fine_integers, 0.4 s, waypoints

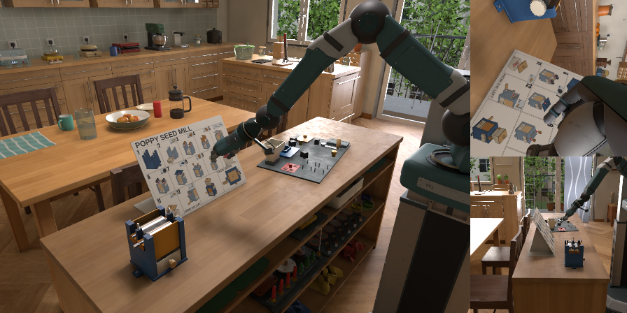R 291 -619 1003, -32 -59 -74, 91 -40 -7, 21, tips 15 22 124, 15 72 125, 6 43 75. Base. Camera 991 120 1474, -65 -63 -42, -70 72 1
29082,-61930,100298,21993,14784,-9107,2110,1534,2169,12409,1515,7214,12531,622,4343,7466,0,0,0

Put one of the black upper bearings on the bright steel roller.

29091,-61917,100307,21999,14774,-9116,2134,1547,2143,12411,1545,7228,12492,615,4321,7381,-12951,15,-18
